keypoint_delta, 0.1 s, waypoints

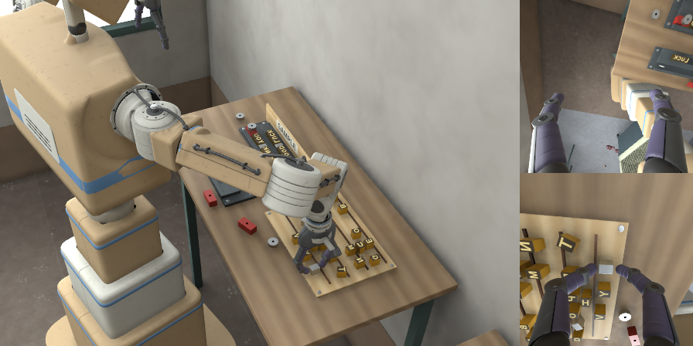R 129 1215 987, 0 100 0, -90 0 -44, 27, tips 0 -22 146, 0 22 147. L -311 963 1631, 0 100 0, 63 0 -78, 126, tips 0 75 146, 0 -74 147. Base. Camera 1239, 0 68 73, 100 0 0

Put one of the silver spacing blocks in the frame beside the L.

R500500500497500498505500502i500500500 L499500500501500500501500500 B500500500
